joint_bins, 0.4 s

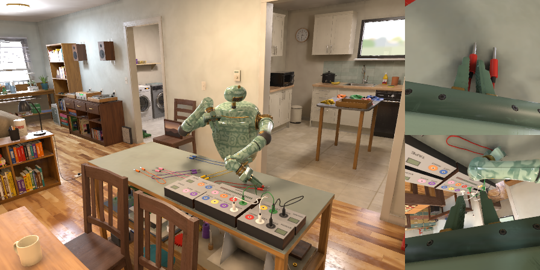R joints 96 9 -43 106 104 -125 76, 549 32 297, 50 51 -70, -71 71 2, 27. L joints 103 17 -114 55 115 -137 6, 639 345 15, -9 82 -56, 99 11 0, 12. Torso joints 187. Base. Camera 2091 708 758, -86 -43 -28, -44 90 -3

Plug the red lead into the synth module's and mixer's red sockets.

128 128 128 129 128 128 128 62 141 140 132 154 131 131 137 1 128 128 128 128
